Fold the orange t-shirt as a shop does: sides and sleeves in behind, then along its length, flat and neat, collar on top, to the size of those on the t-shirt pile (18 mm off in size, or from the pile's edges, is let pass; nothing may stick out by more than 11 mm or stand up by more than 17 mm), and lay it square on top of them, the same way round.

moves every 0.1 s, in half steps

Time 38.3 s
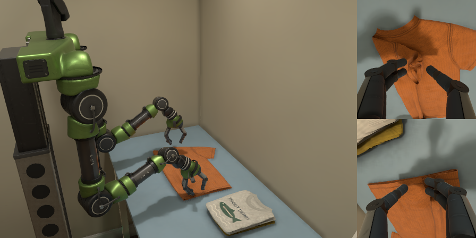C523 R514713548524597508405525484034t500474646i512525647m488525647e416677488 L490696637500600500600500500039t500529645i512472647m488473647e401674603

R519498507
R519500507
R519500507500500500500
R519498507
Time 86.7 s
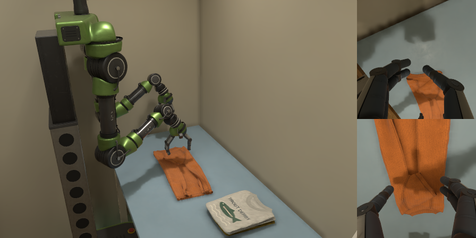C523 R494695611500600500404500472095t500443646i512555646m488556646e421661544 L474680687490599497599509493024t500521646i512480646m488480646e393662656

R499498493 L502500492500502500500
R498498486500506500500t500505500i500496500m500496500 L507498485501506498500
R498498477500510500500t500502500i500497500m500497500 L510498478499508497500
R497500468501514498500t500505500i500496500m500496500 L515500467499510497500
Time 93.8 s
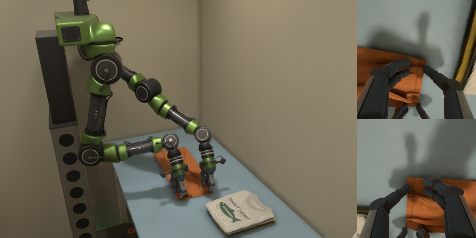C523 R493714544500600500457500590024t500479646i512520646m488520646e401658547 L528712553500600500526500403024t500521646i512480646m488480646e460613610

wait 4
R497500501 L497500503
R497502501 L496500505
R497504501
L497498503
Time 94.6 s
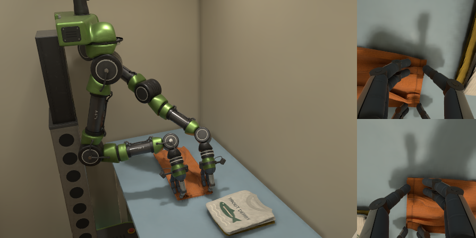C523 R494714544500600500457500590024t500479646i512520646m488520646e401658546 L527712553500600500526500403024t500521646i512480646m488480646e459613610

R497502501
hold
hold
L497498501501500498500
hold
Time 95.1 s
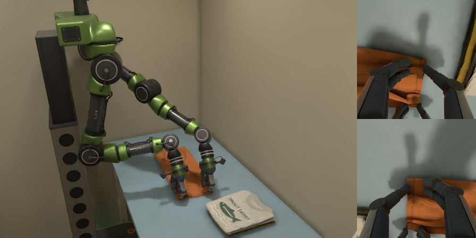C523 R493714544500600500457500590024t500479646i512520646m488520646e400658546 L528712553500600500526500403024t500521646i512480646m488480646e459614610

hold
Rt500501500i500499500m500499500 Lt500498500i500501500m500501500
R497500501t500504499i500498500m500498500 L495498502t500496499i500502500m500502500
R497502503t500509497i500494498m500494498 L496500505t500491497i500506498m500506498
R496502505t500516493i500488496m500488496 L495502506t500485494i500512496m500511496
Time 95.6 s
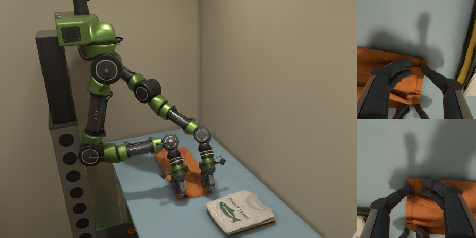C523 R493715544500600500457500590015t500485644i512517645m488517645e400658546 L527713553500600500526500403015t500515644i512483646m488483645e459613610

R495502506t500519491i500485494m500485494 L494504508t500482492i500514495m500514495
R495502506t500518492i500485495m500485495 L494504508t500483492i500514495m500514495
R495502506 L494504508t500490496i500509497m500509497
R496502505t500506498 L495504506t500497500i500504500m500505499
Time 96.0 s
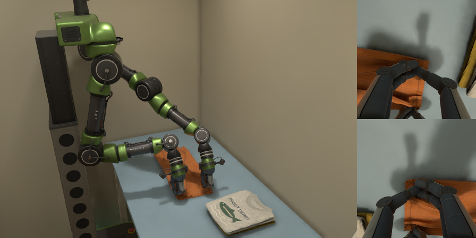C523 R493715545500600500457500590000t500499638i512505642m488506642e400658546 L527714554500600500526500403000t500502639i512495642m488492643e461611610

R496500505t500505499i500494499m500494499 L497504507t500497500m500506499
R495502506 L497504507t500494498i500506499m500508498
Rt500506498m500494498 L497502507t500493497i500507498m500509497
R495502506t500509497i500492497m500491497 L494500508t500491496i500508497m500510496
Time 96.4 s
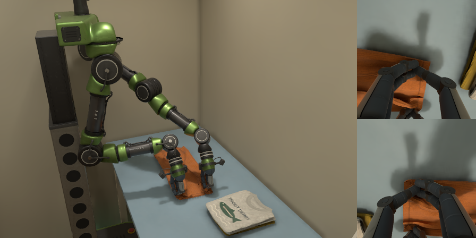C523 R493716545500600500457500590000t500499640i512505643m488505643e400658546 L527715555500600500526500403000t500503640i512496643m488493644e460612610

R495500506t500509496 L494500508t500490496m500511496
R495502506t500514492i500487494m500487494 L495500506t500485492i500512494m500515493
R495502506t500515491i500486493m500485493 L495502506t500484491i500513494m500516493
Ri500486493 L496502505i500514493m500516492
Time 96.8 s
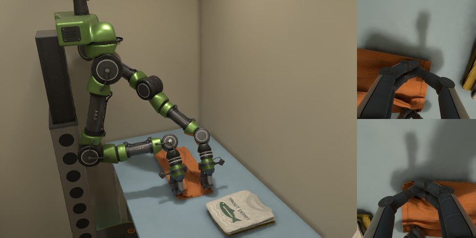C523 R492716546500600500457500590000t500500640i512503643m488504644e400658545 L527715556500600500526500403000t500500640i512497643m488495644e462609610

R498502504 L496502505t500485491
R499502502t500515491
R499502502 L495502502
R497502501
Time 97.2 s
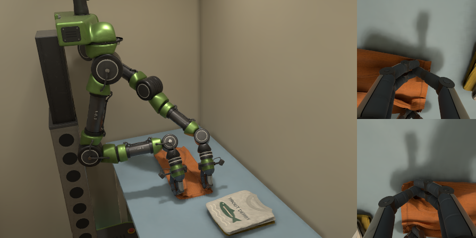C523 R492716547500600500457500590000t500500640i512503643m488504644e400658545 L527716556500600500526500404000t500500640i512497643m488496644e461610610

R497504501 L495502502
hold
hold
R497500501m500486493 L500500500e475550517
R497498501 L497498501e462574524
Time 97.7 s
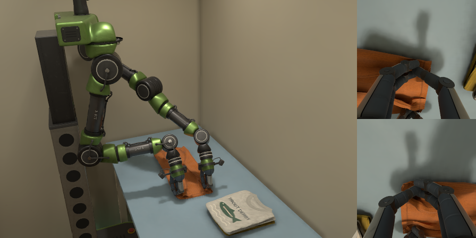C523 R492717547500600500457500590000t500500640i512503643m488504644e400658545 L526716556500600500526500403000t500500640i512497643m488496644e461612611

R497494501500502500500 L497494503e460576525
R500490500 L497486503
R500486500 L497484501497500501500
R500482500i500486493 L498480499
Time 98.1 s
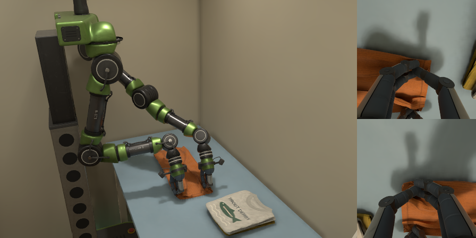C523 R492715547500600500458500591000t500501640i512503643m488504644e400658545 L527715556500600500526500403000t500500640i512497643m488496644e455623614

R498480499 L497480501
R498478499 L497478501500500500500
R499476497m500486493 L498476499
R500476496i500487493 L497476497m500514493
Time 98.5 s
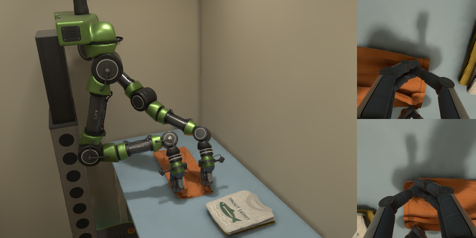C523 R492712546500600500458500591000t500501640i512503643m488503644e400658545 L527712556500600499526500403000t500500640i512497643m488496644e453626616

R501474494t500507496i500493496m500492496 L502474492t500493496i500507496m500508496
R502474492t500495503i500502501m500502501 L502474490t500505502i500497501m500498500
R502474490t500480506i500515503m500515503 L503474488t500520505i500484503m500485502
R504474491t500486505i500510503m500510503 L501476487t500514505i500490503m500490503
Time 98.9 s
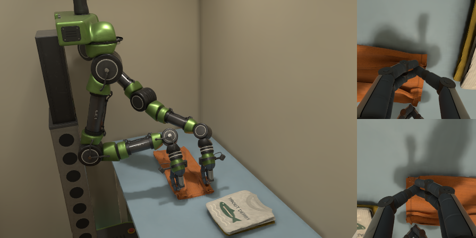C523 R493708545500600500458500591000t500495642i512507645m488507645e400658546 L527708554500600500526500403000t500505642i512493644m488493644e453626615

R503478493t500483503i500514502m500514502 L500480491t500517504i500486502m500486502
R503484495 L501486494m500492501
L499490497
Rt500497500m500503500
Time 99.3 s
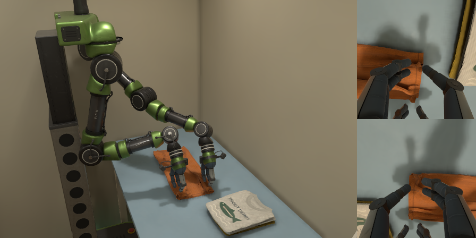C523 R494705543500600500458500591023t500479645i512520647m488520647e401658547 L528705553500600499526500403024t500521646i512480646m488480646e453625614

hold
hold
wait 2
R497504501 L497504503e503502499
R497516501e502518501 L497516503e503516499
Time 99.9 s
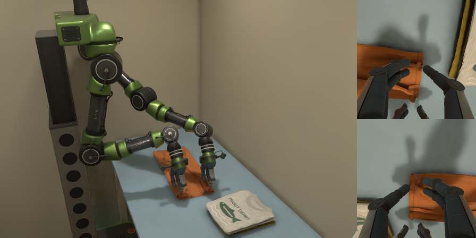C523 R494705543500600500458500591026t500478645i512521647m488521647e401658547 L528705553500600500526500403026t500522646i512479646m488479646e453625614

R497534501e500534500 L497534501e503532499
R497544501e502548501 L499544502e503546499
R497544501e502548501 L499542502e501546498
R497530501e502534501 L499528502e500534500
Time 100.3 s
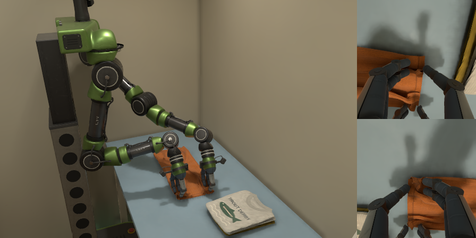C523 R494713543500600500458500591026t500478645i512521647m488521647e401665547 L528712553500600500526500403026t500522646i512479646m488479646e453631614

hold
hold
hold
hold
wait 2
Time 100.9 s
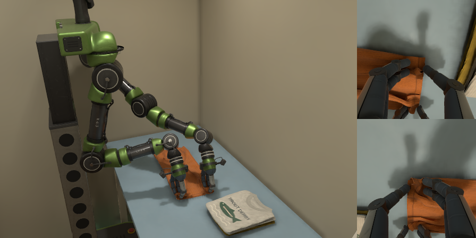C523 R493714543500600500458500591026t500478645i512521647m488521647e401667547 L528714553500600499526500403026t500522646i512479646m488479646e453634615

hold
L497500501
R497500501 L498502504
R498504504 L499504506
R498506504 L499506506
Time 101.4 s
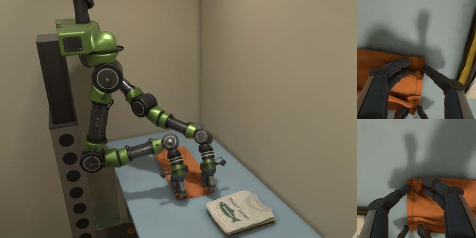C523 R493714544500600500458500591026t500478645i512521647m488521647e401667547 L528714553500600500526500403026t500522646i512479646m488479646e453633614

R498506504 L499506506501500498500
L500504504
R497502503 L498502504
hold
hold
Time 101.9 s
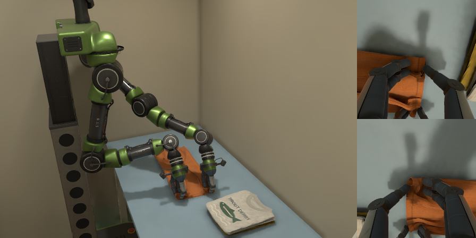C523 R493715544500600500458500591026t500478645i512521646m488521647e401667546 L528715554500600500526500403026t500522646i512479646m488479646e453633615

hold
Lm500500501
hold
Lm500499501
R497500501 L497502501
R497502501
R497504501 L497504501
hold
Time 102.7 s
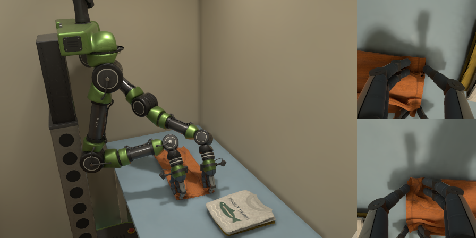C523 R493715544500600500458500591025t500478645i512520646m488520647e401667546 L528715554500600500526500403025t500522646i512479646m488479647e454632614

hold
R500502500m500501500
Ri500501500
R498504499
R497502501m500501500 Lm500498500
L499504502
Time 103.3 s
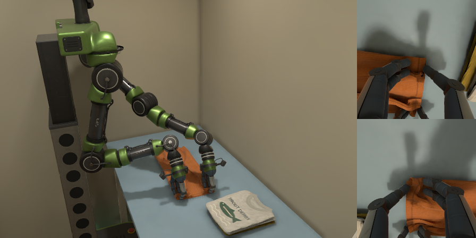C523 R493716544500600500458500591026t500478645i512521646m488521646e401667547 L528715554500600500526500403025t500522646i512479646m488479646e454632614

R497504501m500501501
Lm500498501
Rm500502501
Ri500501501
hold
Rm500502502 Lt500501500
Rt500500501 Li500499501
Lm500498502
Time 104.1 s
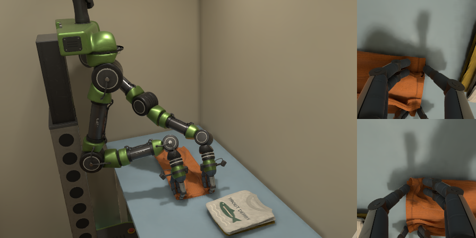C523 R493716544500600500458500591026t500478646i512521647m488520647e401667547 L529716554500600500526500403026t500523646i512479647m488479646e455631614

hold
L497504503500500500500
R497504501502500501500i500502500m500503501 L497504503504500502500
R498504499505500503500 L497506501507500503500
R498506499509500504500t500500499 L497506501509500504500t500499500m500498501
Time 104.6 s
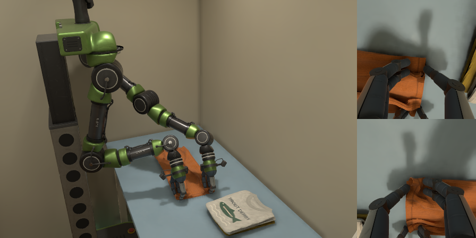C523 R493716544500600502458498591026t500478646i512521647m488520647e401667547 L529716554499600503526503404026t500523646i512479647m488479647e456629613

R498506499511500505500 L495504502508500502500i500499500
hold
R497504501t500499500
L496504505
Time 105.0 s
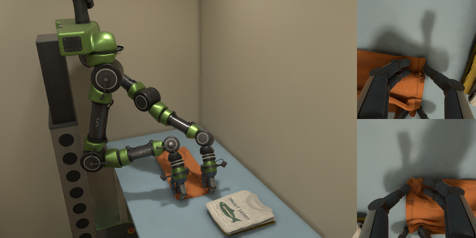C523 R494716544498600507458493590026t500478645i512522647m488521647e402667548 L528716554498600505526506404026t500522645i512479647m488480647e458624611

Ri500500501
Li500500499m500497501
Rt500499501
Le516468490
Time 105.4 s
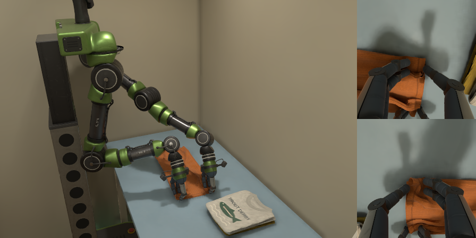C523 R493716544498600507458493590026t500478645i512521647m488521647e402667548 L528716554498600505526506404025t500522645i512479646m488480647e458624610

hold
R497504501502500501500t500501500i500497499m500499500 L496502505502500501500t500498500m500501500
R497504503505500503500t500506498i500493498m500495499 L493504506t500494498i500504499m500505498
R497504503507500503500t500510497i500490497m500491498 L494502504502500501500t500490497i500507499m500508498
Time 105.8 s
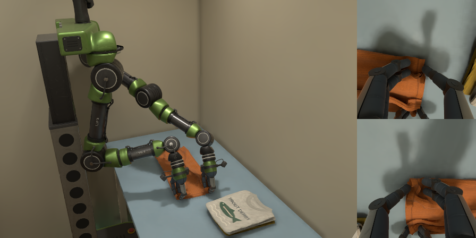C523 R493716544497600508458491590020t500481644i512518646m488519646e402667549 L528716554498600506526506404020t500519645i512481646m488482646e460619609

Rt500509497m500492498 Lt500490497i500507499m500508498
R497502501504500502500t500505499i500496499m500495499 L497500503t500494498
Rt500500501 Lt500498500i500502500m500503500
Rt500498502i500501501m500500501 Lt500501501
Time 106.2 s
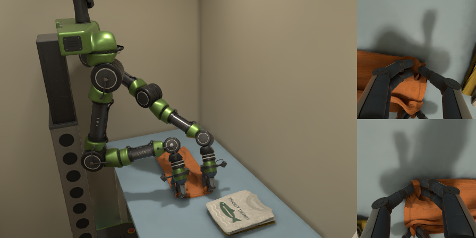C523 R493716544496599511458489590011t500486644i512513645m488514645e402667549 L528716554498600507526507404009t500513643i512486645m488487645e460619609

Rt500497501 Lt500503502i500499501m500500501
Rt500498501 Li500498501
Rt500498501 Lt500502501
Ri500501501m500501501 Lt500502501m500500501
Rt500498501
R497502503t500500501i500499500m500499500 Lt500499500i500500501m500501500
R496502505498500499500t500504499i500496499m500496499 L497502503498500499500t500495498i500503499m500504499
Rt500509497i500492498m500492498 L496504505496500498500t500491496i500507498m500507498
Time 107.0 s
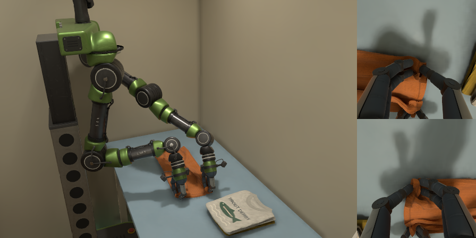C523 R493716544497599510458489590011t500485645i512513646m488514646e402667549 L528716554498600506526507404011t500514644i512485646m488487646e460619609

R495504506496500498500t500515493i500488495m500488495e496502494 L495504506t500486494i500511496m500512496
R495502506t500517491i500486494m500485494 L494502508495500497500t500483491i500514494m500515494e528450491
R495502506496500498500t500513493i500489495m500488495 L494502508t500484492i500513494m500515494e520460494
R496502505t500517491i500486494m500485494e498506495 L494502508495500497500t500484491i500514494m500516493e505490504
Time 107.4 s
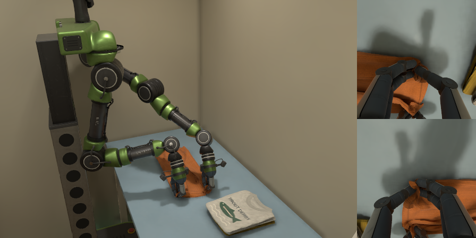C523 R493716545497600509458491590000t500492642i512508644m488509644e401666548 L528716555499600504526504404000t500505640i512492643m488493644e463612608

R495502506496500498500t500519490i500484493m500484493 L494502508495500497500e504504506
R495502506m500484493e498512495 L493502510495500497500i500514494e498502508
R495502506496500498500i500484492e499514493 L493504510495500497500t500484491m500515493e498504508
R495504506496500498500t500519489e500524496 L494504508495500497500m500515493e501508507
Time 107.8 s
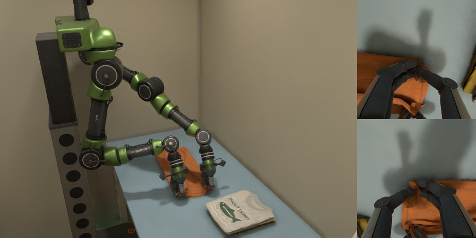C523 R493717546498600507458493590000t500492642i512508644m488508644e401663547 L528716556499600501526502403000t500505640i512493644m488494644e463611609

Re500528496 Le500508504
Re501528498 Le501508503
Re500528500 Le499508502
Re500528500 Le499508502
Re500528500 Le499508502
Re500528500 Le499508502
Re500528500 Le499508502
Re500528500 Le499508502
Re500528500 Le499508502
Re500528500 Le499508502
Re500528500 Le499508502
Re500528500 Le499508502
Re500528500 Le499508502
Re500528500 Le499508502
Re500528500 Le499508502
Re500528500 Le499508502
Re500528500 Le499508502
Re500528500 Le499508502
Re500528500 Le499508502
Re500528500 Le499508502
Re500528500 Le499508502
Re500528500 Le499508502
Re500528500 Le499508502
Re500528500 Le499508502
Re500528500 Le499508502
Re500528500 Le499508502
Re500528500 Le499508502
Re500528500 Le499508502
Re500528500 Le499508502
Re500528500
R497500501e500528500 L495500506
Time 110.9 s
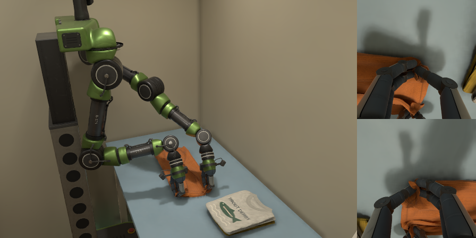C523 R492717546498600506458494591000t500492642i512508644m488508644e401663547 L528716556499600501526501403000t500505640i512493644m488494644e463611610

R497498503e501526498 L494498508
R496492505498498499500 L493492510
R494484508499496497500e495526496 L491484514
R492478512499494497500e494528493 L492478518
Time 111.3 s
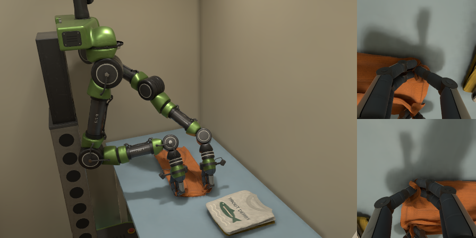C523 R492715547498600505457494590000t500493641i512507644m488508644e400661546 L528715557499600500526501403000t500505640i512493644m488494644e463609610

R491476514502494496500t500518490 L492474518498498495500m500515493
R491472515500492496500e493544492 L491470520
R490470517501492494500 L489466524
R489472519501492494500e493560490 L487466529497498492500
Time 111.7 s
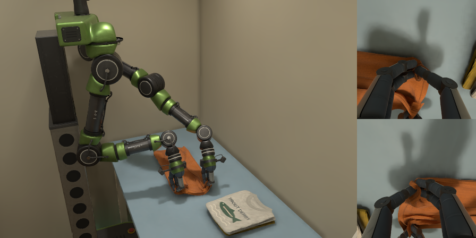C523 R491711549500600505453495588000t500493641i512507644m488508644e399657545 L528713559498600501526501403000t500505640i512493644m488494644e464606611

R489470519503490495500e492568490 L487460534
R490470522503490493500e494580489 L483462536495498491500
R486468525504488491500e490582484 L483452545494498489500
R485468528503486488500e487580481 L483440556492496488500
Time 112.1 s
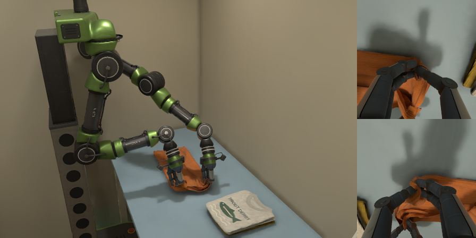C523 R490706553502600506449495586000t500493641i512507644m488508644e397654543 L528711560497600501525502403000t500505640i512493644m488494644e464605612

R484468530503484488500e489580477 L481430569
R484468530503484488500e491580476 L480420581491496487500
R485472528503486488500e493580477 L479412592
R487478523502488490500e495582482 L479410598490494489500
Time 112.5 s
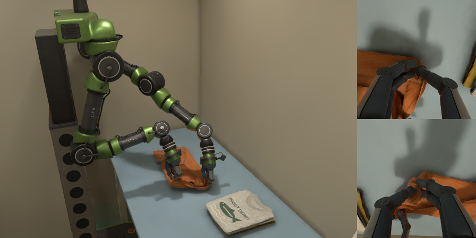C523 R489701558506600508441497581000t500493641i512507644m488508644e394653538 L528711560497600501525502403000t500505640i512493644m488494644e464604612

R491486515e499584488 L478406600
R492492507503496495500e500586496 L478406600488494488500
R492496503503498495500e501586498
Re500588500
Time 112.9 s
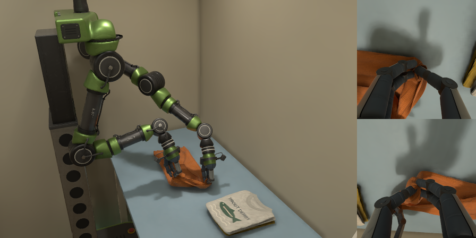C523 R488699560508599508439498579000t500493641i512507644m488508644e394652537 L528711560497600501525502403000t500505640i512493644m488494644e464604612

Re502588501
Re504588502
Re504588502
Re504588502
Re504588502
R497498501500500500500 L497498501500500500500
hold
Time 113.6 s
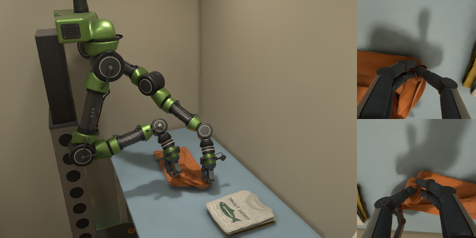C523 R488699560508599508439498579000t500493641i512507644m488508644e394652537 L528711560497600501525502403000t500505640i512493644m488494644e464605612

hold
hold
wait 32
L499496502
L502496501498500499500
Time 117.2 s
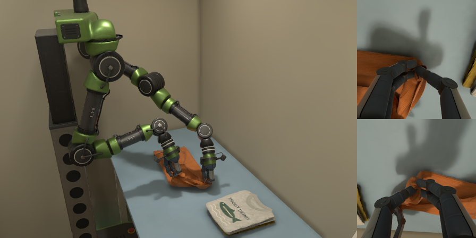C523 R488699560508599508439498579000t500493641i512507644m488508644e394652537 L528711560497600501525502403000t500505640i512493644m488494644e464605612

L506494501496500498500
L508492502e484540515
L510490502495502497500e477556522
L508488506e470570526
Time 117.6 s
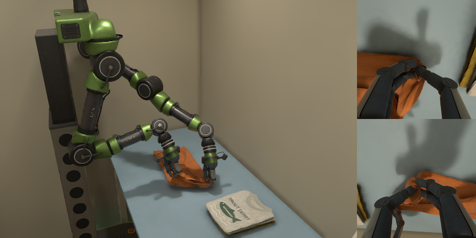C523 R488699560508599508439498579000t500493641i512507644m488508644e394652537 L530710560498600499525499403000t500505640i512493644m488494644e462611614

L506484511495500497500e467570529
L502480519e463570532
L496476522496498498500
L490472526
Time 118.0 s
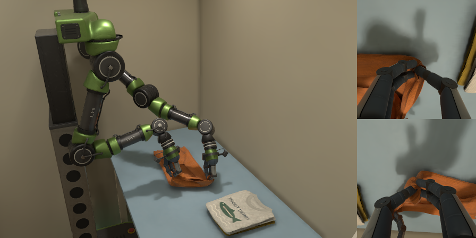C523 R488699560508599508439498579000t500493641i512507644m488508644e394652537 L531707563498600496525497403000t500505640i512493644m488494644e455623619

L484470530499498497500
L480468533
L477470536500498496500
L478470534
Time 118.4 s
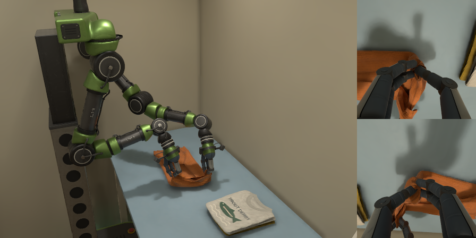C523 R488699560508599508439498579000t500493641i512507644m488508644e394652537 L528702568500600496526496404000t500505640i512493644m488494644e448634625

L478476529501496498500
L483478523
L486486516
L491492509
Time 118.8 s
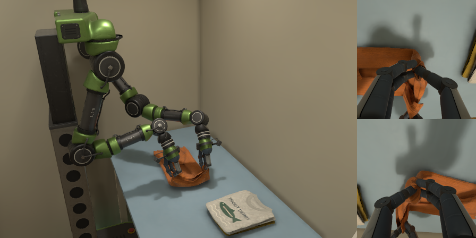C523 R488699560508599508439498579000t500493641i512507644m488508644e394652537 L526699572501600496528496404000t500505640i512493644m488494644e443639628

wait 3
L497498501
L497498501501500498500
hold
L497498501
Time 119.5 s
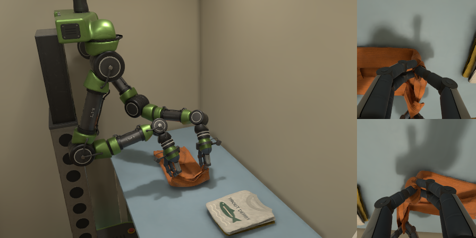C523 R488699560508599508439498579000t500493641i512507644m488508644e394652537 L525699572501600497528496404000t500505640i512493644m488494644e442639629

R497496503 L497496503
R497492507501498498500 L497492507
R495488511502496496500 L495488511
R493482515503494495500 L494482517498500499500
